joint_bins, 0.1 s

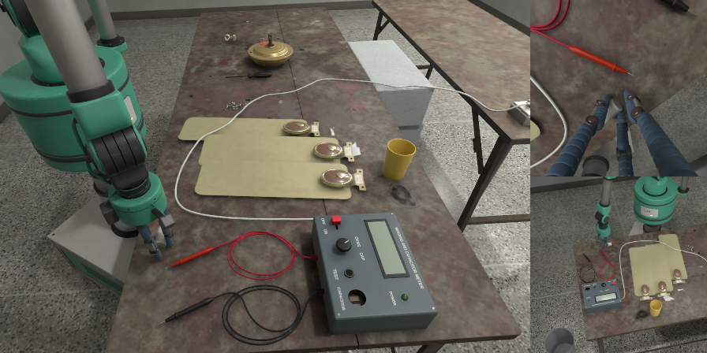R joints 27 23 35 107 0 15 122, 513 -246 19, 0 0 -100, 52 -85 0, 32. Torso joints 146. Camera 963 -513 663, -36 63 -69, 88 48 -3

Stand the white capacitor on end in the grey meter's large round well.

127 124 127 130 127 130 128 36 128
